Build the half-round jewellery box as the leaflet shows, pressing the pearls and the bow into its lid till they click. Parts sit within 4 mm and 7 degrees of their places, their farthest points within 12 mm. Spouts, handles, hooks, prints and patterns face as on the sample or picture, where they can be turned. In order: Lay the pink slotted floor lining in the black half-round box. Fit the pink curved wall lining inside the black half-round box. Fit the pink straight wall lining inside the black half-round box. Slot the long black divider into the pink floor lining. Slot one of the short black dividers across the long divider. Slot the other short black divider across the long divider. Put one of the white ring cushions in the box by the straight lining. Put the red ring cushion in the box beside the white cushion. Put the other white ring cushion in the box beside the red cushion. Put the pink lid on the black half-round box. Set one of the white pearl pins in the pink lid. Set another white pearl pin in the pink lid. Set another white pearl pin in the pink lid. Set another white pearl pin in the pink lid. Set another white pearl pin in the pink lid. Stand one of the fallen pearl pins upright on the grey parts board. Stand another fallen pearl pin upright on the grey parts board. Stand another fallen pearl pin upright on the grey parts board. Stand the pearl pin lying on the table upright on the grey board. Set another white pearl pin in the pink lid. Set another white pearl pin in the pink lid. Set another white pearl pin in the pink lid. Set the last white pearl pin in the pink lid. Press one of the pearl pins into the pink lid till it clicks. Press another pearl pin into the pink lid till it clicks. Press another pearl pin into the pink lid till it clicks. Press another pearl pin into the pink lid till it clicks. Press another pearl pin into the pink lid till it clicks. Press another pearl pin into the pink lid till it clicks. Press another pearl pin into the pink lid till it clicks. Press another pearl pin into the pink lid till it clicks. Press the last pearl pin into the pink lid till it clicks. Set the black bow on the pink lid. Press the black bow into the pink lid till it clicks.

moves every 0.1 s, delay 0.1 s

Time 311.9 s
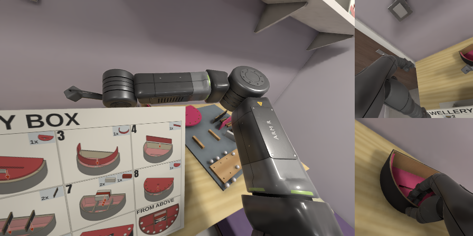C536 R465580337500600500479500598007t515535625i525557627m507558626r490540566l479539560e548522325 L429494284500600500561500421096t515512623i523394624m506394625r490460567l479461560e413498216 E462522

Rt501511496l501500497
Ri499495498m500495498r500500497
R500500500m500495498r500500497l501500497
Rr500500497
R500501499r500500497l500500497
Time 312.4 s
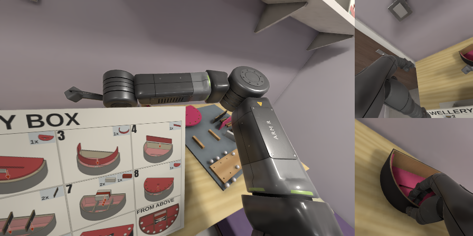C536 R465581337500600500479500598005t515536624i524557625m506557625r490540562l479539556e548522326 L429494284500600500561500421096t515512623i523394624m506394625r490460567l479461560e413499216 E462522

R500502499r500500497
R500503499l500500498
R501505499r500501498l500501498
R501506499m500496499r500501498
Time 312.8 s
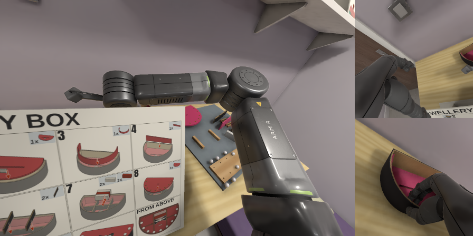C536 R465581337500600500479500598005t515537624i524556625m506556625r490539559l479539553e548522326 L429494285500600500561500421096t515512623i523394624m506394625r490460567l479461560e413499216 E462522

R501507500500500500500l500501499
Rr500501499l500501499
Rl500501499
Rr499501499l500501499
